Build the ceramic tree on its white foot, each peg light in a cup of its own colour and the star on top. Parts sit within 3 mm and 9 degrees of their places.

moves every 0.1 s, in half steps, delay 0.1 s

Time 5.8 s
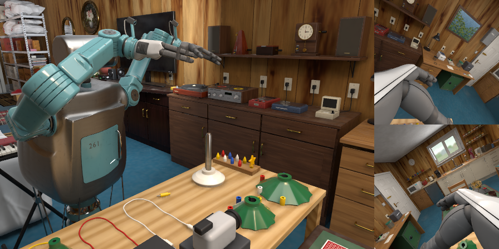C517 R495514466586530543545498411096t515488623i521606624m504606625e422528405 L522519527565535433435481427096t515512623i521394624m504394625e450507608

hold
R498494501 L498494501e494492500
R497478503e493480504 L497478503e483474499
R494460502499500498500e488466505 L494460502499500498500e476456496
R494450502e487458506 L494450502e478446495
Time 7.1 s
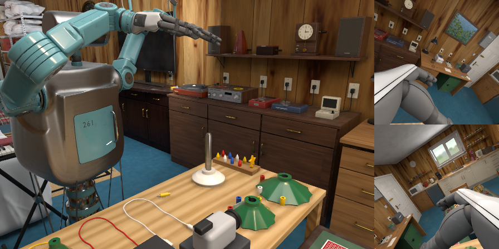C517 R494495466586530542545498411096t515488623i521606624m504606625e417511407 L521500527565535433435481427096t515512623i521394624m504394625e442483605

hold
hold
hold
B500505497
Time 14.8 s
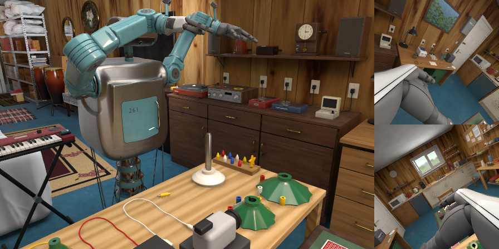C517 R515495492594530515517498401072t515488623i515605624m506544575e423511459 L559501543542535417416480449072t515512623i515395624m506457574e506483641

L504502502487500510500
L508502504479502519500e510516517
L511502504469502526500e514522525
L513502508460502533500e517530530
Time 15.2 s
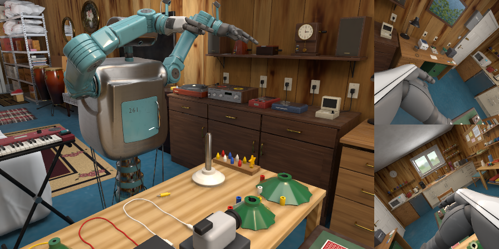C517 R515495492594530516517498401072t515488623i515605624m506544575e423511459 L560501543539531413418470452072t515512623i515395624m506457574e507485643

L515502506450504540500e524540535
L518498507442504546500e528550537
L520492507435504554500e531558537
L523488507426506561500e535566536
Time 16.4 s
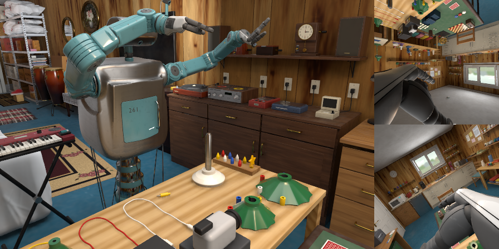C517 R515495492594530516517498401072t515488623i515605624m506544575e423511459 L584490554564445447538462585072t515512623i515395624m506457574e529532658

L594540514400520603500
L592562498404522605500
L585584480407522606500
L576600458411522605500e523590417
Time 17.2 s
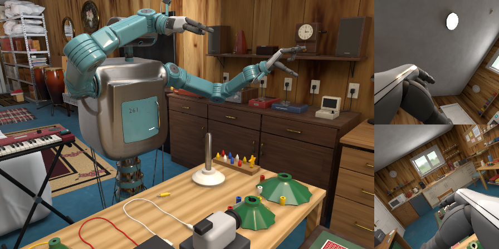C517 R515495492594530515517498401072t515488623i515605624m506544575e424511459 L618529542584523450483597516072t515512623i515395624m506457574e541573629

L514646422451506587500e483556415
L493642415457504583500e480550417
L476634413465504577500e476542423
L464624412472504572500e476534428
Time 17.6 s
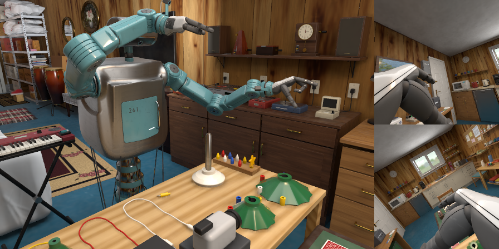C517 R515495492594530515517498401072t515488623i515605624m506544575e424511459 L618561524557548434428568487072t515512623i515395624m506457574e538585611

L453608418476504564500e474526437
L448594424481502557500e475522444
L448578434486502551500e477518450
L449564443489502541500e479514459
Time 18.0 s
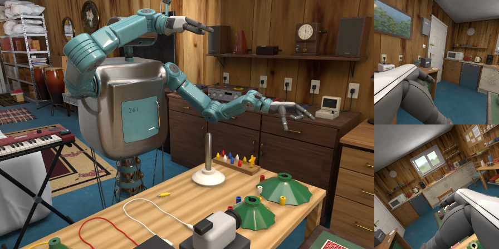C517 R515495492594530515517498401072t515488623i515605624m506544575e424511459 L607584506531556423405525481072t515512623i515395624m506457574e533592596

L456548455493502533500
L466534468495502524500
L477520480496502515500
L490512490
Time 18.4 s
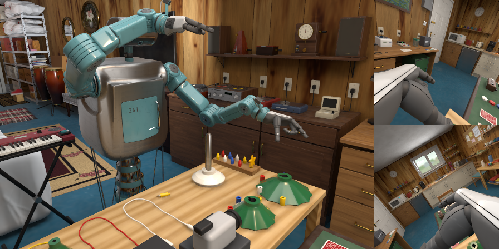C517 R515495492594530515517498401072t515488623i515605624m506544575e424511459 L598593497517557420402502481072t515512623i515395624m506457574e529594589

L498504497500500503500
hold
hold
hold
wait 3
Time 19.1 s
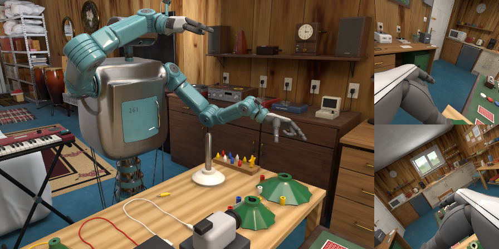C517 R515495492594530515517498401072t515488623i515605624m506544575e423511459 L597594496515557419402500481072t515512623i515395624m506457574e528594588

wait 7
R501504502503498500500
R505512506508496501500
R508522511517492502500
R513534520525486503500
R515546529534482505500e508530491
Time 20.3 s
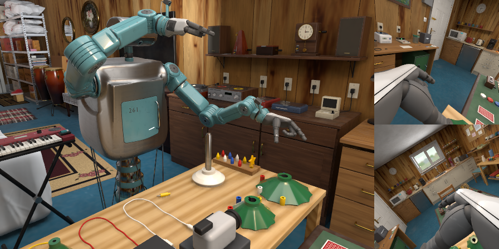C517 R516498493593530520520505402072t515488623i515605624m506544575e424513459 L597594496515557419402500481072t515512623i515395624m506457574e528594588

R515554536543478507500e506536488
R513558543554476509500e508548484
R509562551566474510500e509560486
R504562558575474513500e509570486
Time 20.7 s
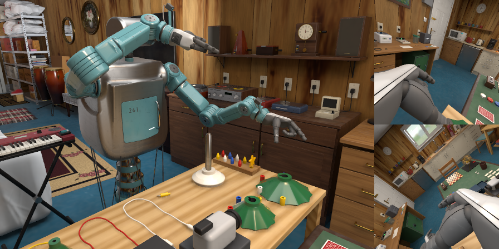C517 R519508502587523543533536413072t515488623i515605624m506544575e426521456 L597594496515557419402500481072t515512623i515395624m506457574e528594588

R496554561585474516500e510576490
R490546563593474520500e506582491
R483536560603476523500e500588493
R475524554611478527500e492596496
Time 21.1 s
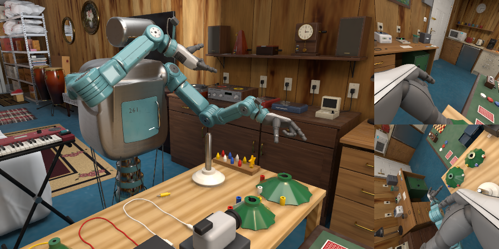C517 R518519516575498566539582458072t515488623i515605624m506544575e428537454 L597594496515557419402500481072t515512623i515395624m506457574e528595588

R473508541618480533500e490600503
R471496522623480537500e484604509
R473490501629482540500e478608514
R476484475632482545500e471606522
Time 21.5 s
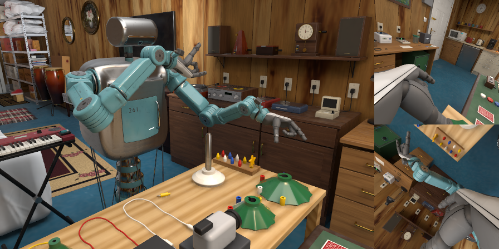C517 R512520525571458557517589543072t515488623i515605624m506544575e426558454 L597594497515557419402500481072t515512623i515395624m506457574e528594588

R481486452635482548500e465604529
R485496431636482550500e459602536
R491512412637482549500e453600541
R496530392636484547500e448594547
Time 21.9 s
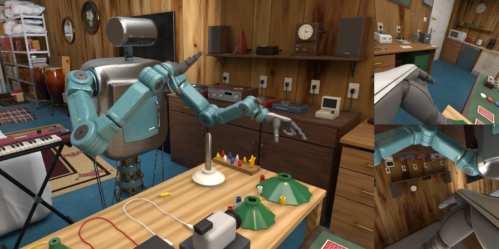C517 R509517514585449516488510599072t515488623i515605624m506544575e418580460 L597594497515557419402500481072t515512623i515395624m506457574e528594588

R497552384635484546500e443586554
R496574382634484541500
R493596385632486538500
R489616393628490536500
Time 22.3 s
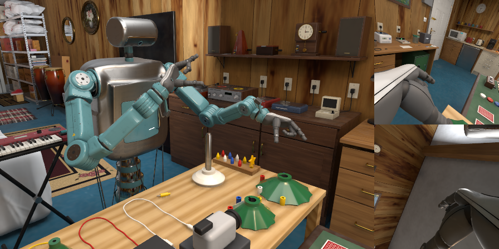C517 R508526492597477491489426567072t515488623i515605624m506544575e406598470 L597594496515557419402500481072t515512623i515395624m506457574e528594588

R483630405621494534500
R474638419616498530500
R469642436609500525500
R464642452600504522500
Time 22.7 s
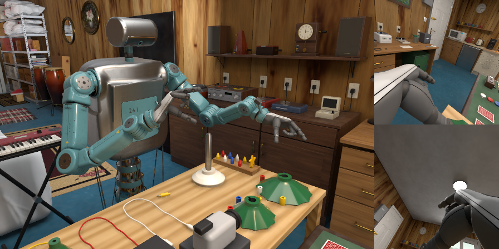C517 R505554469599512494511403479072t515488623i515605624m506544575e392609482 L597594496515557419402500481072t515512623i515395624m506457574e528595588

R460634467591506521500e445516550
R458624481583508520500e447508540
R457612490573508517500e453506538
R459598499562508516500e461504535
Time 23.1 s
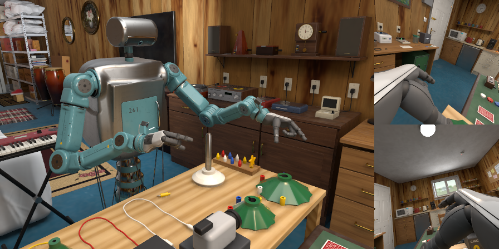C517 R497584461596528507523445420072t515488623i515605624m506544575e379613493 L597594496515557419402500481072t515512623i515395624m506457574e528594588

R462582503551508514500
R469564506541508511500
R476546505530506507500
R484528505519504505500
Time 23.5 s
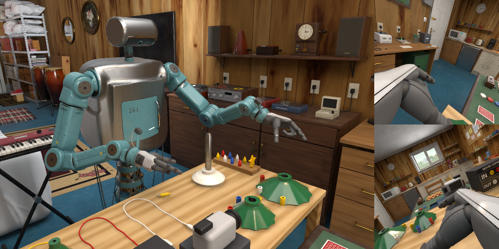C517 R487606461593534516520491403072t515488623i515605624m506544575e372614500 L597594496515557419402500481072t515512623i515395624m506457574e528594588

R492514503
R498504501
R500502500500500500500
hold
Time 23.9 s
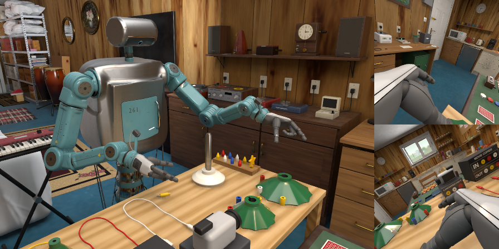C517 R485610462592534518519500402072t515488623i515605624m506544575e371614502 L597594496515557419402500481072t515512623i515395624m506457574e528594588

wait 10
R501500502i500498501 L499502498i500502501
R505500514500500503500t500506502i500489502 L491510492t500494502i500511502
R512498526499500506500t500511501i500483501 L481524482t500489501i500517501
R519498545499500508500t500511501i500486501 L467540467t500489501i500514501
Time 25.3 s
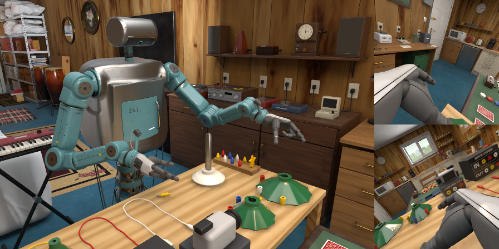C517 R486610464592535518519500402066t515490624i515598626m506544575e371614503 L596596495515557419402500481066t515510624i515402626m506457574e527595587

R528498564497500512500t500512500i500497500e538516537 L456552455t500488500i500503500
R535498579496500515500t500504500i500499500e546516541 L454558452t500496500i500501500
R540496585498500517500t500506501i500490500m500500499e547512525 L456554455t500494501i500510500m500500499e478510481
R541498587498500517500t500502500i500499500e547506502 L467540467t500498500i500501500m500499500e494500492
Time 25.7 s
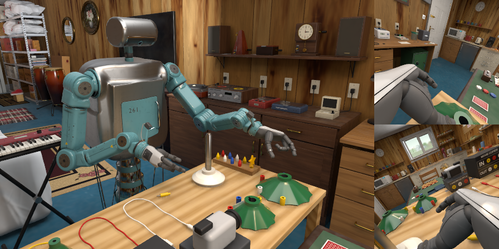C517 R492610478588544517519500402049t515502625i515589626m506544575e379617511 L587607486515557419402500481049t515498625i515411626m506457574e521599582

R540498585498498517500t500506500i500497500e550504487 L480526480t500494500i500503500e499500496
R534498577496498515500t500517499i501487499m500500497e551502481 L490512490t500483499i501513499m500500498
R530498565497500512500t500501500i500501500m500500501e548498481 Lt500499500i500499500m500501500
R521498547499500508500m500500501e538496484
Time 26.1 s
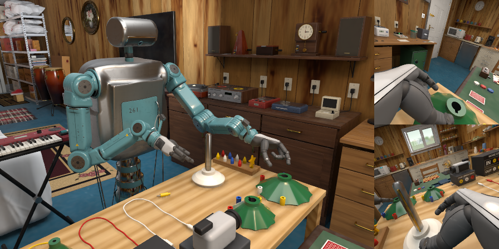C517 R500610495582555515519500402033t515513625i516578626m506544572e389618510 L583612482515557419402500481033t515487625i516422626m506456573e520599581

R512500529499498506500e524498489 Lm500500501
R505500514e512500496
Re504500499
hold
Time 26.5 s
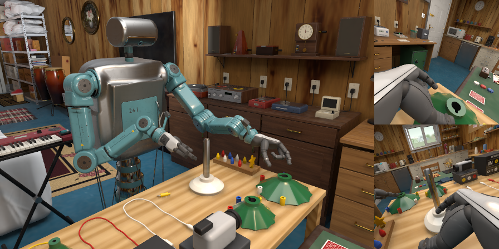C517 R502609501580557515519500402043t515507625i515587626m506544574e395618508 L583612482515557419402500481043t515493625i515413626m506457574e520599581

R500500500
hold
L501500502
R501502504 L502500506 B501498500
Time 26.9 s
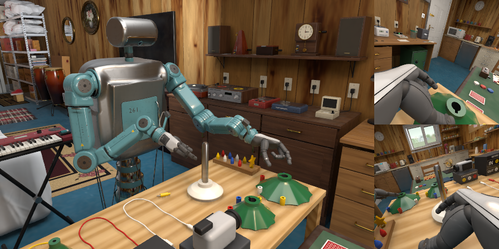C517 R502609501580557516519500402044t515506625i515587626m506544574e395618508 L583611482515557419402500481044t516494625i515413626m506456574e520599581

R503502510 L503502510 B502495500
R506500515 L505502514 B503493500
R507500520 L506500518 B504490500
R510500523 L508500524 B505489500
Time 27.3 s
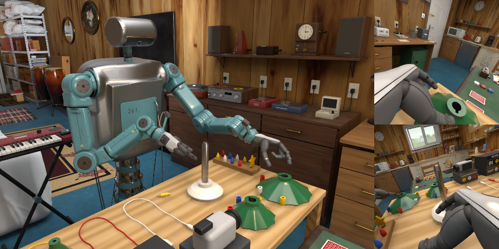C517 R502609501580557516519500402044t515506625i515587626m506544574e395618507 L583612482515557419402500481044t515494625i515413626m506456574e519600581

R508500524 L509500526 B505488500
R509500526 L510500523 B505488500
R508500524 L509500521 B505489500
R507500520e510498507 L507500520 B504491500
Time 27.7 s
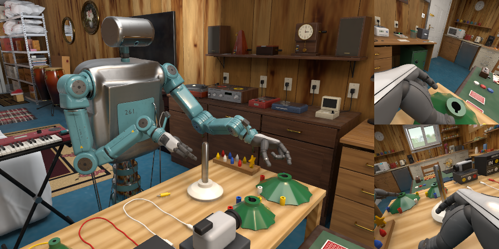C517 R502609501580557516519500402044t515506625i515587626m506544574e396618506 L583612482515557419402500481044t515494625i515413626m506456574e518601580

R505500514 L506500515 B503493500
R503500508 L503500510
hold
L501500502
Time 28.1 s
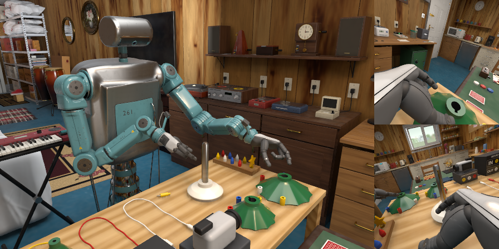C517 R502610500580557516519500402044t515506625i515587626m506544574e396618504 L583612482515557419402500481044t515494625i515413626m506456574e517601579

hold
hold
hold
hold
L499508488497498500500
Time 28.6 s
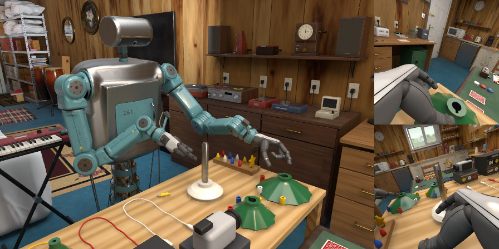C517 R502610501580557516519500402044t515506625i515587626m506544574e396618505 L583612482515557419402500481044t515494625i515413626m506456574e518601580

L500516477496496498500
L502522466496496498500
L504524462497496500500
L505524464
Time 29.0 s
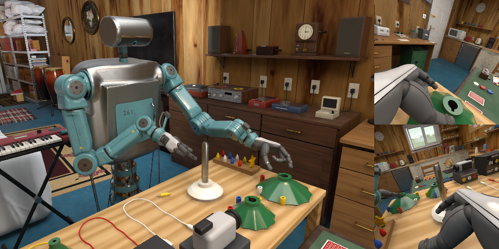C517 R502610501580557516519500402044t515506625i515587626m506544574e396618504 L583614479517556419402500480044t515494625i515413626m506456574e516601575

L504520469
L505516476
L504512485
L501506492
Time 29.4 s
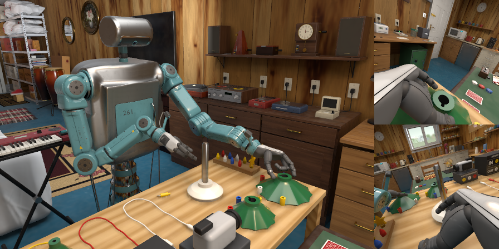C517 R502610501580557516519500402044t515506625i515587626m506544574e396618504 L584619471518555418402500478044t515494625i515413626m506456574e514599568

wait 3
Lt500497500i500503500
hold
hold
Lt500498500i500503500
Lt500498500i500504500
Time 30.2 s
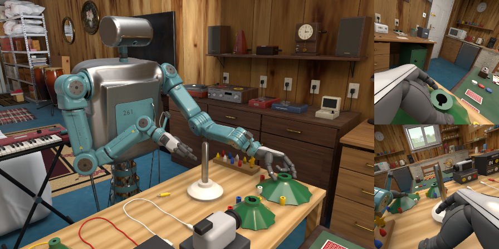C517 R502610501580557516519500402044t515506625i515587626m506544574e396618504 L584620470518555418402500478040t516491625i515416626m506456574e514598566

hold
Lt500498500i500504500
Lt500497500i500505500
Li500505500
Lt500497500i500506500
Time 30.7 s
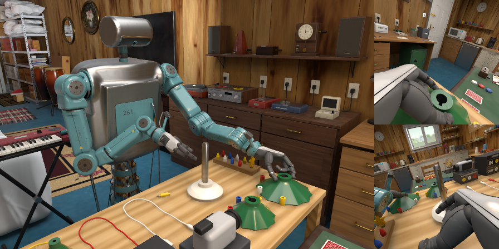C517 R502610501580557516519500402044t515506625i515587626m506544574e396618504 L584620470518555418402500478036t515489625i515420626m506456574e514598566

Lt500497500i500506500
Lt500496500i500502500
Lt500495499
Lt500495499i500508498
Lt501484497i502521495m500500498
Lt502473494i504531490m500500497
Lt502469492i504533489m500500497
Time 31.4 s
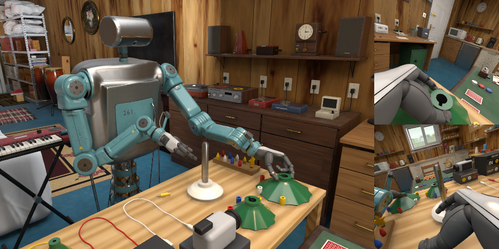C517 R502610501580557516519500402044t515506625i515587626m506544574e396618504 L584620470518555418402500478028t515484624i515427625m506456574e514598566

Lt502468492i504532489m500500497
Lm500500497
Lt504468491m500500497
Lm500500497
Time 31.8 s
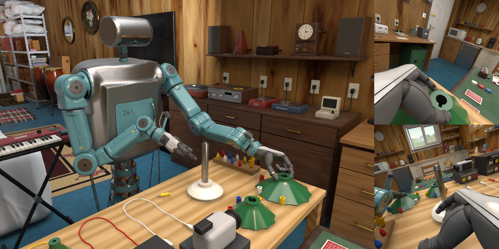C517 R502610501580557516519500402044t515506625i515587626m506544574e396618504 L584619470518555418402500478027t514484624i514428625m506456570e514598566

R497500492 L500494500
R487498480500498500500 L500482500m500500497
R474496459500494500500e471498455 L497462500e516492511
R461496439500492500500e455490424 L488438501m500500497e526488518
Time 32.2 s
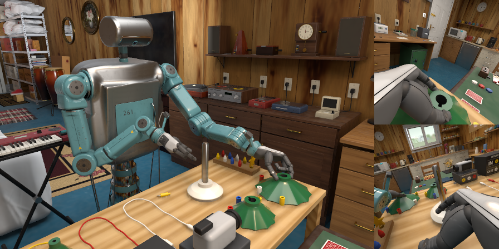C517 R502610500580557516519500402044t515506625i515587626m506544574e395618503 L584619470518555419402500478027t514484624i514428625m506456567e514598567

R454496422500490500500e441482412 L472426506499502498500e519494521
R448496411500490500500e428472412 L450422510e506504521
R443494408500490500500e418462412 L438420514500502500500m500499499
R443494408500488500500e415450414 L435418514498504501500
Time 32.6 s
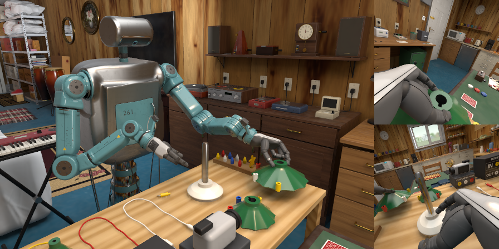C517 R492609483579557522526500404044t515506625i515587626m506544574e382615486 L578605472518555418402501479026t514484624i514428625m506456563e518598571

R443494408500488500500e413438418 L437418513
R444494410500488500500e413424425 L434418512500502500500
R446494413500490500500e419418436 L432418509
R451494422500492500500 L430420508500502500500e508484481
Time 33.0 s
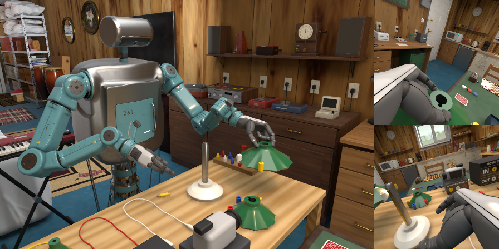C517 R479607464577557529535500406044t515506625i515587626m506544574e364601468 L565588474517555418402500480027t514484624i514428625m506455563e517598571

R462496436500494500500 L430424503e516474478
R475498457500494500500 L426426498500502500500e518466471
R485498476 L420434490500504500500e526456468
R493500490 L414446482500506500500e521456464
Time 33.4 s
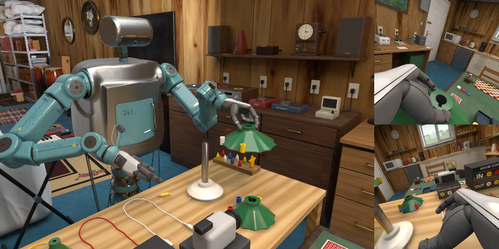C517 R471606450575557533540500408044t515506625i515587626m506544574e352587459 L549572475516555418402500481027t514484624i514428625m506455563e520593566

L415462481500514500500e504472469
L417478483500526500500e506482488
L425492487498534501500e515490506
L436500491498536501500e512500516
